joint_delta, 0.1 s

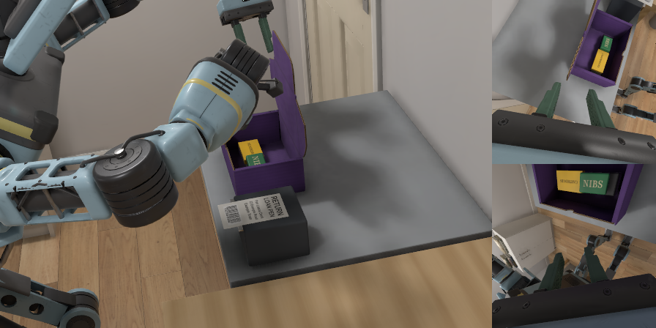R joints 140 37 -92 93 -43 77 34, 495 -73 168, -28 57 -77, 24 -74 -63, 35. L joints 140 42 -89 74 -59 80 -46, 633 201 188, 11 -54 -83, -98 -19 -1, 44. Torso joints 277. Base. Camera 423 -1382 854, 8 86 -51, 98 -16 -11

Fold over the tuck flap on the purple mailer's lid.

R479510504437574496592500 L497471503470497487516500 B500500500
